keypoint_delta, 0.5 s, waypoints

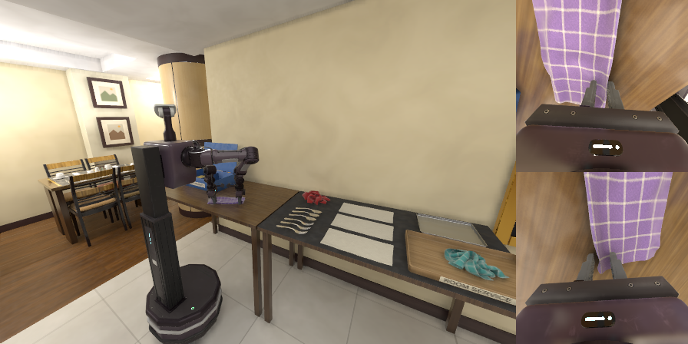R -162 634 1438, -4 97 24, 6 -24 97, 29. L -362 634 1452, 7 97 24, -6 24 -97, 20. Base. Camera 656, -1 26 96, 100 3 0

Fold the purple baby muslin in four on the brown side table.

R499491499499499460499512471 L499491499498502455499511477 B500500500
